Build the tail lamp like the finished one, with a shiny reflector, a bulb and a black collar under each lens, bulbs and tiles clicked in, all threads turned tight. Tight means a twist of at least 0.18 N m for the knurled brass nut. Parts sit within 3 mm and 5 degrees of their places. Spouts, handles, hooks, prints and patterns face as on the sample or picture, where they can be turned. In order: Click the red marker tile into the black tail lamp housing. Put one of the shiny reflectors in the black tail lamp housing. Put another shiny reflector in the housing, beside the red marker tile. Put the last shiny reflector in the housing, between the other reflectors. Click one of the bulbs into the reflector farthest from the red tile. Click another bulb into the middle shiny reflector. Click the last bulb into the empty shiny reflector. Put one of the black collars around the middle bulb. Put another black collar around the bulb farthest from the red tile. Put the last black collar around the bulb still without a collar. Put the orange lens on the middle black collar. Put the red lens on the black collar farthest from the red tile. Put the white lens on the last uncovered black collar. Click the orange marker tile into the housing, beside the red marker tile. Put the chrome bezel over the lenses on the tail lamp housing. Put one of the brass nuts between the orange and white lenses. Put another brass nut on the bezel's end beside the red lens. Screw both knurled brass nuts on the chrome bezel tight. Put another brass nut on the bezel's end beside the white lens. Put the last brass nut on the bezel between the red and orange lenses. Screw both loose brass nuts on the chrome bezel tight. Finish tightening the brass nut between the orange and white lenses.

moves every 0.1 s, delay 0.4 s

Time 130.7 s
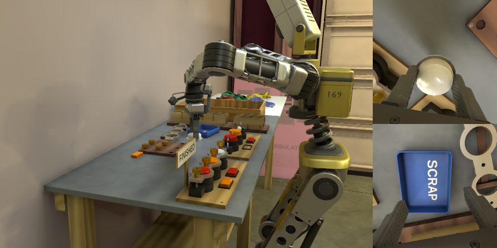C513 R517574651500600500405500532079e582506679 L513580559502600500481501598048e523506490

L533495545501500498500
L534495544
L534495545500500499500
L534495545501500499500
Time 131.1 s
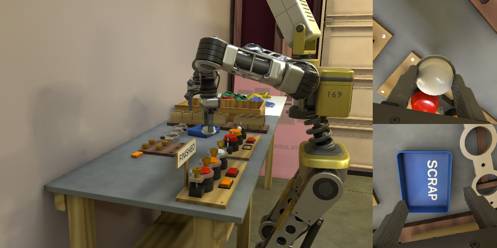C513 R517574651500600500405500532079e582507679 L527578578504600501480500598048e520503508

L534496545501500498500
L533496544
L533498545
L533503543501500498500
